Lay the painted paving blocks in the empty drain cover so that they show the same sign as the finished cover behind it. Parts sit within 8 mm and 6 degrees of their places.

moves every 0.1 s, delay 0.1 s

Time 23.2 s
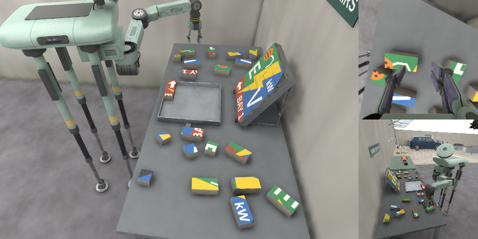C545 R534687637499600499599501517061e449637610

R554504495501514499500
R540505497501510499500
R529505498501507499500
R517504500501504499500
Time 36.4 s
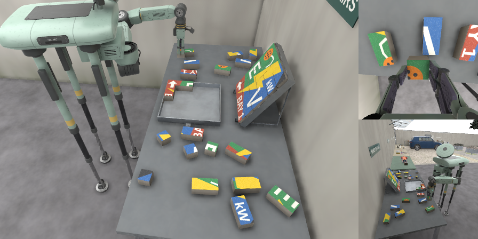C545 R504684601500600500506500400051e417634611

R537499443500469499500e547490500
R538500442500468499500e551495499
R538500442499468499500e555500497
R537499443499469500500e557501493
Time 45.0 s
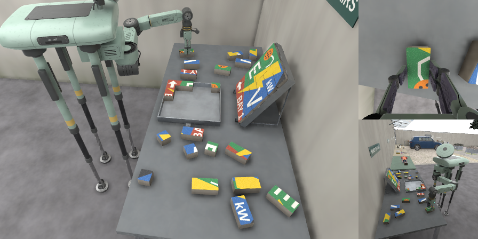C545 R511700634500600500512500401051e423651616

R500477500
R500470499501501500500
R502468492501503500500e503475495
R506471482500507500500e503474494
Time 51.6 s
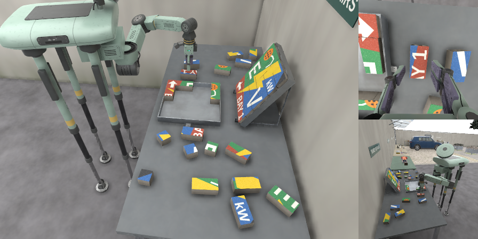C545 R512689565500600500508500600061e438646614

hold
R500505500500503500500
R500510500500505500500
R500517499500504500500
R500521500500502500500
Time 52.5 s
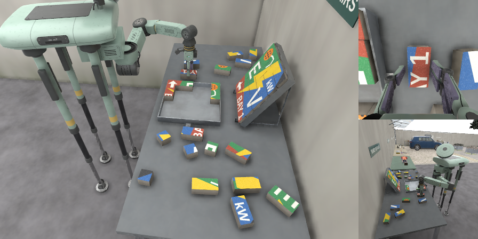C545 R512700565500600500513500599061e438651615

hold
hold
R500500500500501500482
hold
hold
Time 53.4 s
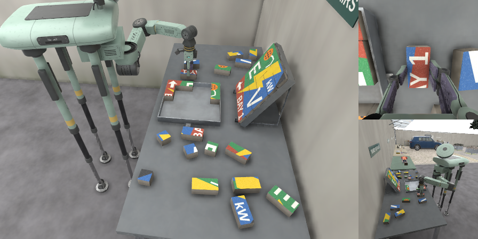C545 R512700565500600500514500599051e438651615

R500494500
R500488500
R500478500500499500490
R500470498
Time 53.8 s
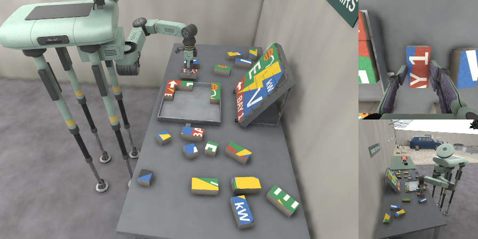C545 R512694565500600500513500599051e438649615

R498468493500497500500
R496472485500492500500
R492482469500485500500
R488491455500478500500e512473491
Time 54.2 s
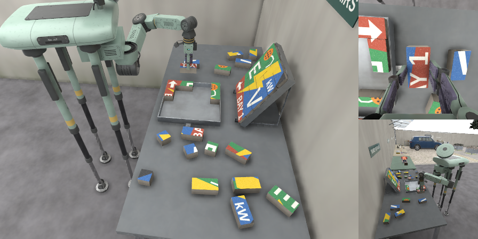C545 R510685558500600500501500600051e440641613

R486497447500474500500e515469488
R484498443500471500500e520470486
R482499440499469500500e531482486
R481499441499470500500e540494487
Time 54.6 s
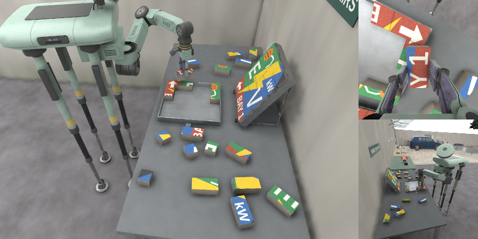C545 R503684536500600501462499592051e449630607

R480499441499470500500e547499485
R479499441499469500500e551498479
R479499442499470500500e556502474
R478499443499471500500e560505467
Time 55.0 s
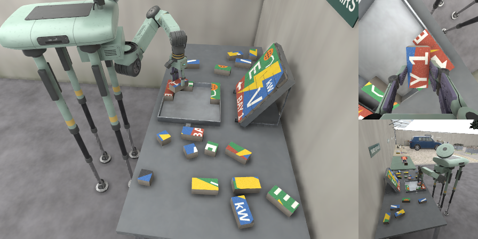C545 R494684511500600501426500568051e470629598

R477500444499471500500e555499460
R477500445499471500500e551496454
R478500450499473500500e549502452
R482500457499477500500e545510453
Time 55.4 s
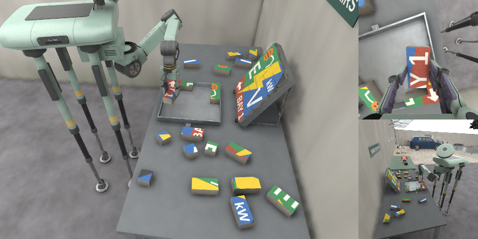C545 R484684490501600501406500533051e492628579

R485501467499482500500e534511462
R489501477499488500500e519503473
R494500487499493500500e507497486
R497500493
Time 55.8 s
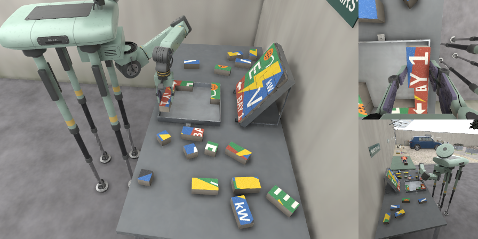C545 R479685479501600500401500514051e501630567

R499500498500499501500
R500499499
hold
R500498500
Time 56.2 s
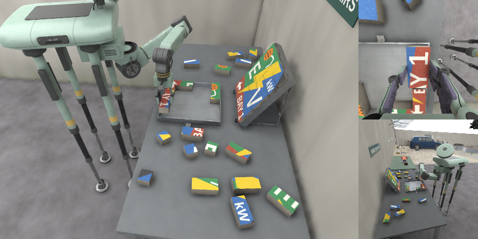C545 R479686479500600500401499513051e501630566

R500499500
R500503501
R500508501
R500514501
R499519501
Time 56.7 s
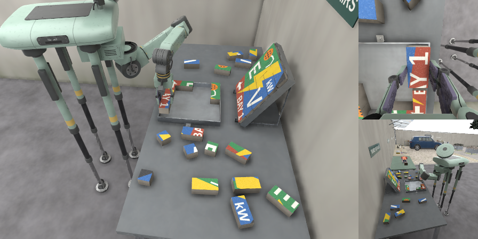C545 R479688479500600500401500513051e502631566

R498521500
R497520498
R497514497
R497507497
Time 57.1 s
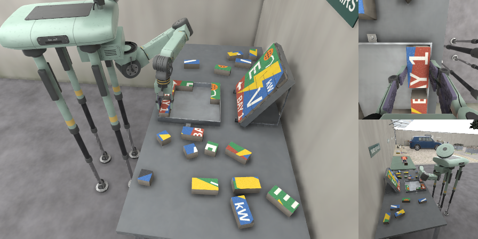C545 R478697479500600500401500513051e503634565

R498502499
R499500499
hold
hold
R499500499499500500510
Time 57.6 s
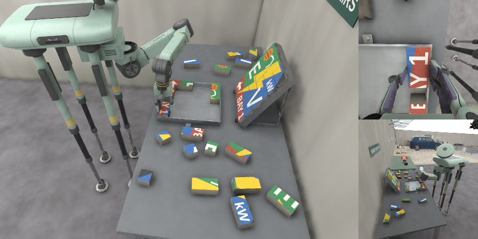C545 R478698478500600500401500513051e504634565

hold
R499500499500500500500
R500500500
hold
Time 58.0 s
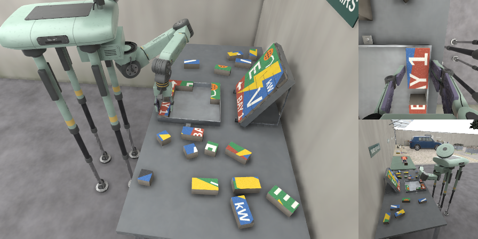C545 R478698478500600500401500513061e504633564

hold
R500496500
R500490500
R500482496500498500500e502500496
R499476489500495500500e508503485
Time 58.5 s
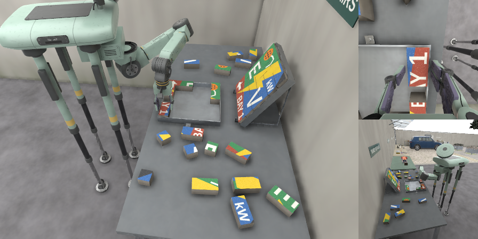C545 R478693477500600500401500511061e504633564

R496478474500490500500e513496469
R494487458500483500500e518495449
R492495445500477500500e518494435
R491499437500474500500e516499428
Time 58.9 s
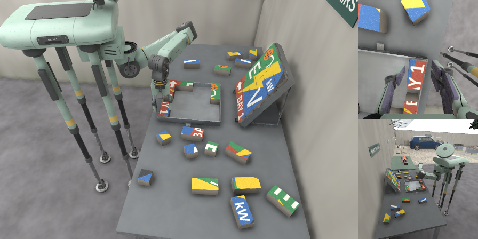C545 R475688462500600500401500490061e510632545

R490499433499472500500e511505424
R490500433499472499500e505506427
R491500434499472499500e496498433
R491500434499472500500e492504434
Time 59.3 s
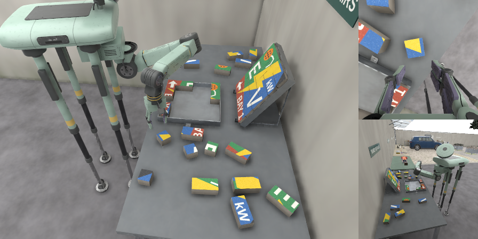C545 R471688434500600501412501452061e511632514

R491500433499472500500e488507436
R491501432499472500500e483504439
R491500433499472499500e476498442
R491500433499472499500
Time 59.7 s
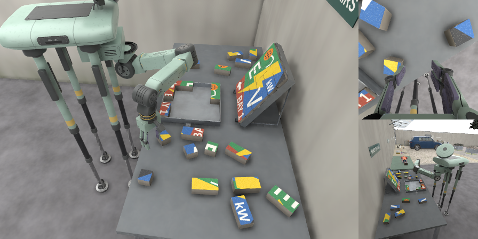C545 R466688407500600501439501421061e504633488

R492502439498475499500
R493502444498477499500
R495503456498481500500
R496503466499486500500
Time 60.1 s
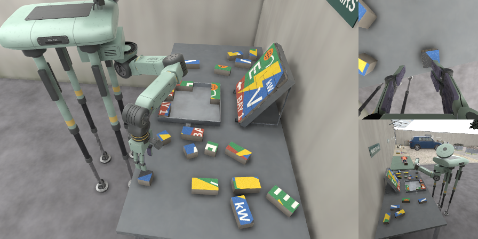C545 R462689384500600501467501405061e491635469

R499503478499491500500
R500502488499495499500
hold
R500500499
